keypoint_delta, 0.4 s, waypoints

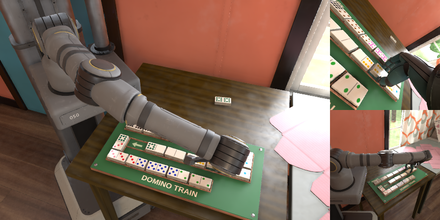R 136 597 388, 0 100 0, 30 0 95, 23, tips 13 22 105, 17 58 105, 3 58 105. Base. Camera 637, -1 71 70, 100 2 0

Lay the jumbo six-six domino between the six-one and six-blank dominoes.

R500508500505500514496500486t501515496i500490497m500495499 B500500500
